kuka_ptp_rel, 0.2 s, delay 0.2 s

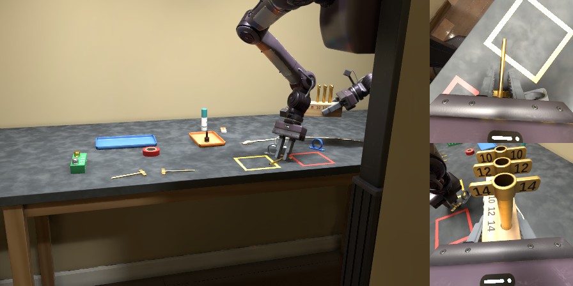R joints 29 59 -72 100 -18 12 -142, 434 -94 141, 29 80 -53, 94 -34 -1, 50. L joints 66 9 -127 81 -71 -9 111, 290 142 15, -23 36 -91, 84 54 0, 24. Torso joints 944. Base. Camera -1085 796 543, 91 -27 -31, -27 -96 2

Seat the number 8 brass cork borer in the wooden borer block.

R: GRIP(39.8)
L: GRIP(1.6)
